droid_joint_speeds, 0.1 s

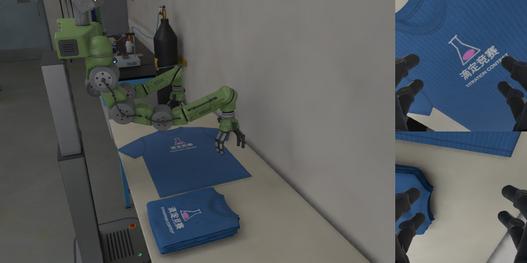R joints 12 20 42 51 117 139 101, 601 -351 219, 4 -18 -98, 98 18 1, 99, tips 18 -57 146, 18 58 147, -18 58 147, -18 -58 147. L joints 0 -11 68 54 122 145 -104, 508 193 187, -1 0 -100, 69 -72 0, 99, tips 18 57 147, 18 -59 147, -18 -59 147, -18 59 147. Torso joints 801. Base. Camera -1 -1530 982, 31 83 -46, 94 -35 0

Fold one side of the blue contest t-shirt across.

[0.00, 0.20, -0.25, -0.04, 0.23, -0.07, 0.33, 0.29, 0.000, 0.055, -0.010, 0.000, -0.028, -0.001, 0.000, -0.028, -0.001, 0.000, 0.028, -0.001, 0.19, 0.55, -0.44, -0.16, 0.10, -0.12, 0.57, 0.28, 0.000, -0.042, 0.000, 0.000, 0.012, 0.000, 0.000, 0.012, 0.000, 0.000, -0.012, 0.000, 0.000, 0.000, 0.000, 0.00]
